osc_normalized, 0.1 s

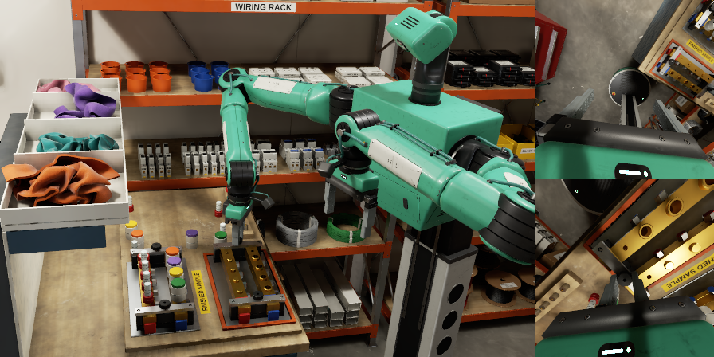R 378 -325 94, 0 0 -100, 77 64 0, 25. L 400 140 395, 0 0 -100, 0 -100 0, 110. Base. Camera 1224 999 1039, -52 -74 -43, -83 55 6

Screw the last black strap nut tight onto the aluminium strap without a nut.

[0.000, 0.000, 0.000, 0.002, 0.003, -0.306, 1.00, 0.000, 0.000, 0.000, 0.000, 0.000, 0.000, -1.00, 0.000, 0.000, 0.000]
